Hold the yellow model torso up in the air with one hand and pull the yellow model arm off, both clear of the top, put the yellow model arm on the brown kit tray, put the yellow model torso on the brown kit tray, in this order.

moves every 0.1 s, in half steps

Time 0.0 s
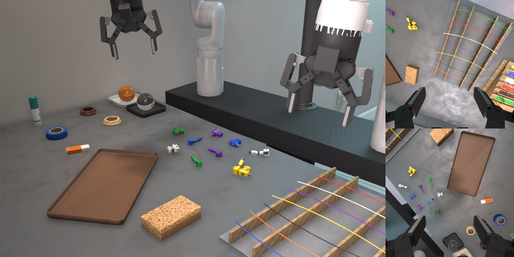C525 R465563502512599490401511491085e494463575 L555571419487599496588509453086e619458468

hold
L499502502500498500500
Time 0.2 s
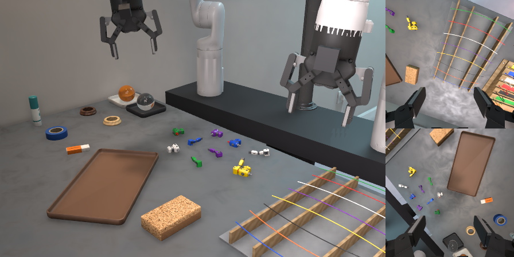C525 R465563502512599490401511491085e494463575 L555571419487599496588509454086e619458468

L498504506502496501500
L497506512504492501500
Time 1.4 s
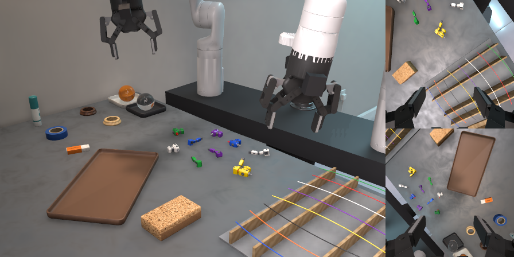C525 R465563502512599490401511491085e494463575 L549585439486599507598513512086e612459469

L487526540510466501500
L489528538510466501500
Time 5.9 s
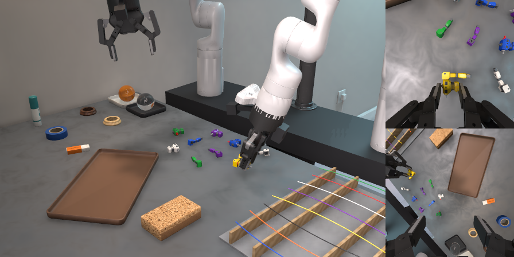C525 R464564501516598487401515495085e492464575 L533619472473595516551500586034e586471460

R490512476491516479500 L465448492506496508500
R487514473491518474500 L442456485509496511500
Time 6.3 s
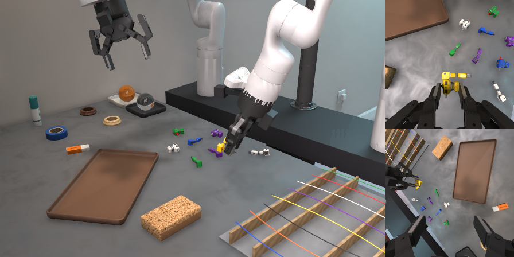C525 R462567495530593478406532506085e483468572 L521609469465591520548499588034e591469460

R488514469487520471460 L402464478516492523500
R487514471489520472460 L401462476516492523500
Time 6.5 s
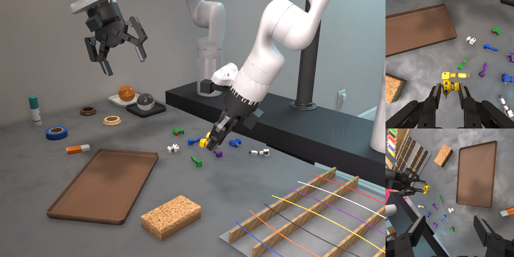C525 R461568492538588471410542512085e478470571 L510605467457587524545497589034e591472454

R485516471489522472500 L401462476514492523500
R485514471487522473500 L400464478514492523500
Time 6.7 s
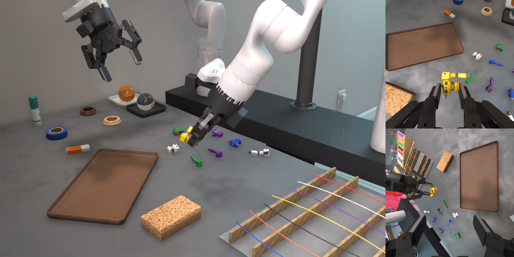C525 R459570489544583465416552517079e472473570 L499600464449582528543496590034e591476449

R485514471487520473460 L402464478516494523500
R486514469487520471468 L405464477514494523500
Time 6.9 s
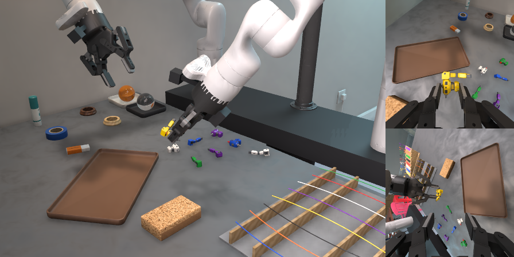C525 R457571485549576457423561521051e467476570 L489596462443576531542494591034e589480444

R486518469489522472500 L419470479513494520500e499546446
R488516469489522474500 L435476486510494517500e499540454
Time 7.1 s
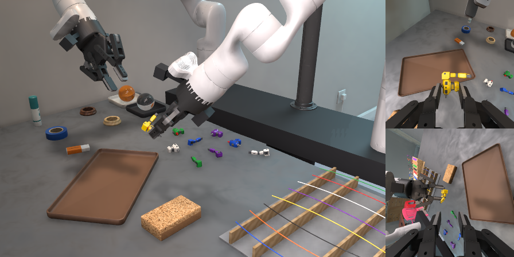C525 R456573482553569450432569524034e462480570 L479593460437570533540493591034e588485439

R491518466487520473500 L458484488507494512500e501528469
R492520464489520474500 L475490493e499518481
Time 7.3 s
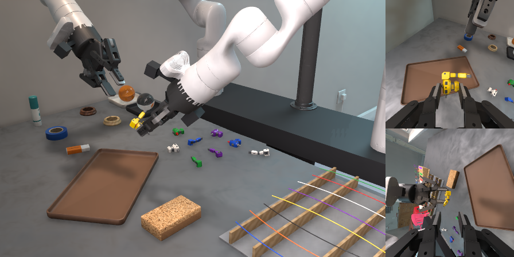C525 R455575478555561443441577525034e457483570 L474591459433566534539492592034e588488436

R501526461492518477500 L488496497501498502500e501510490
R512526458492514483500 L498500499501500502500e501504496
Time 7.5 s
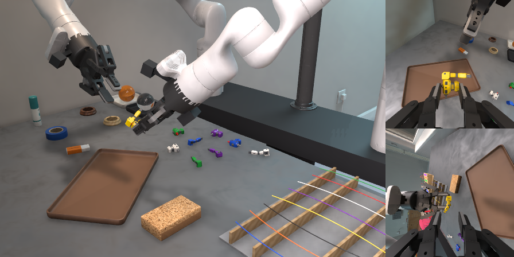C525 R454578474556554438450582527034e453487569 L473590458432565534538492592034e588489435

R518526466495508490500 Le501502498
R517518476
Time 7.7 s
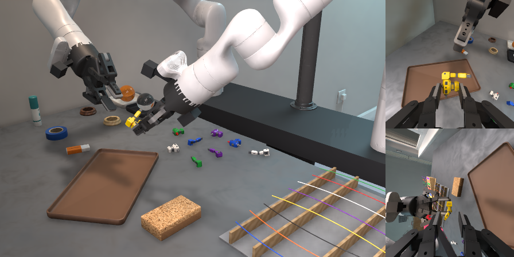C525 R456581470556551435455585527034e451490567 L473590459432565534539492592034e588489434

R514508487
hold
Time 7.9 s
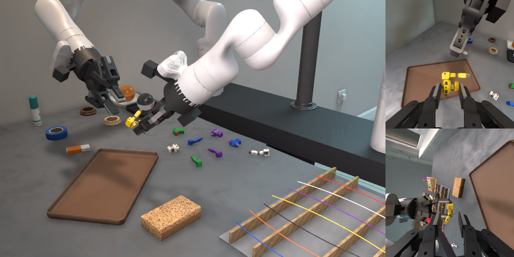C525 R458582468557550435455585526034e452491566 L473590459432565534539492592034e588489434

hold
hold
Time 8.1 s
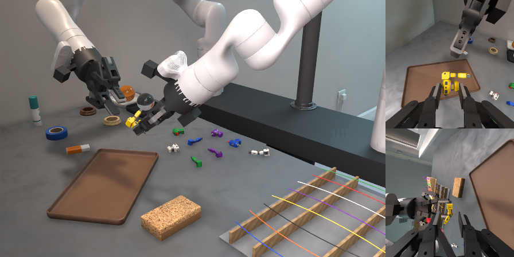C525 R458582468556550434455585526034e452491566 L473590459432565534539492592034e588489434

R510508488
R517516478502500501500
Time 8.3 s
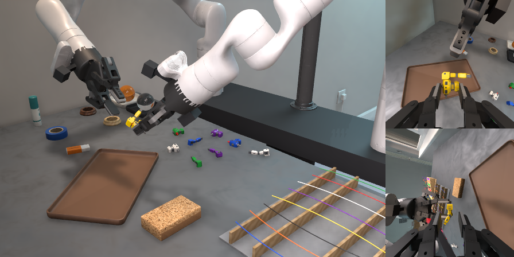C525 R458582467556550434454585526034e452491566 L473590459432565534539492592034e588489434

R524518476
R516514480
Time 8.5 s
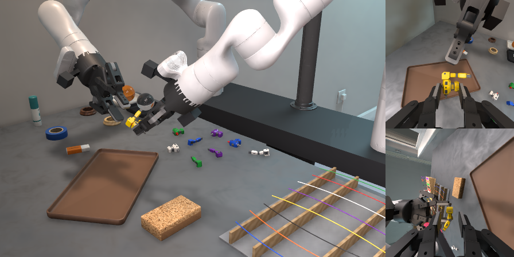C525 R461584465556551435454585527034e452492564 L473590459432565534539492592034e588489434

R516514482
R515514484
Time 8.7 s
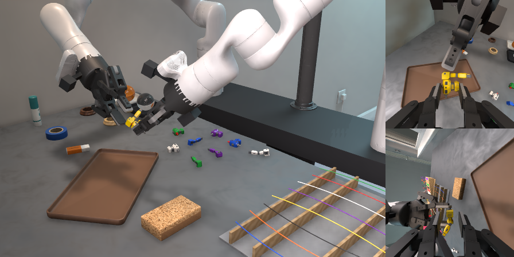C525 R462586463556551435454585527034e453493562 L473590459432565534539492592034e588489434

R509508490
hold
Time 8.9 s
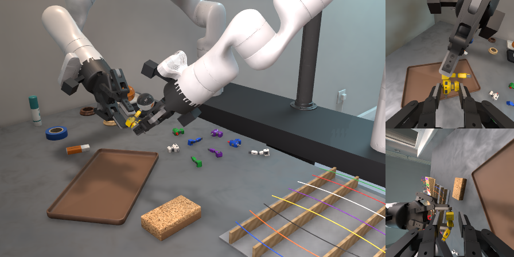C525 R464587461556551435454585527034e453494561 L473590459432565534539492592034e588489434

hold
R500498500502500501466
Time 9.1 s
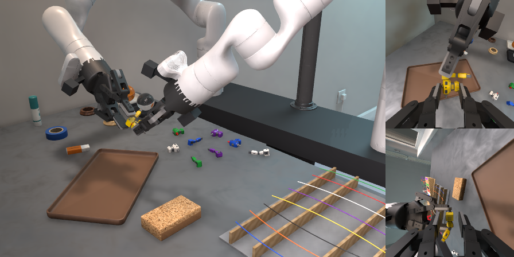C525 R464587461556551435454585527034e453494561 L473590459432565534539492592034e588489434

hold
R500498500500500500500
